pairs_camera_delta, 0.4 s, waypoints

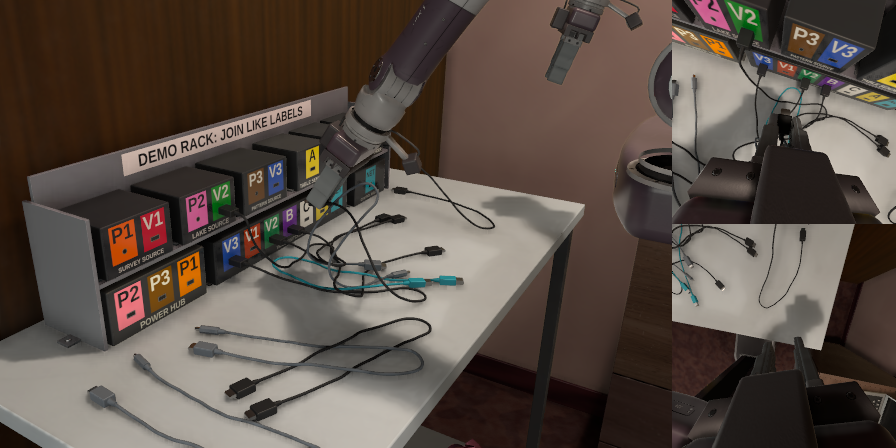R 415 -282 1226, -29 87 41, 20 -36 91, 29. L -23 -45 1024, -48 70 52, 42 -34 84, 19. Base. Camera 490, 1 -93 -38

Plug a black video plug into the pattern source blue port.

R: position x=+0 y=+0 z=+1 rotation rx=-0.1 ry=+0.0 rz=+0.0 | L: position x=-31 y=-29 z=+75 rotation rx=+0.2 ry=+5.3 rz=+2.1 grip=-19 | base forward=+0 left=+0 turn_left=+0.0
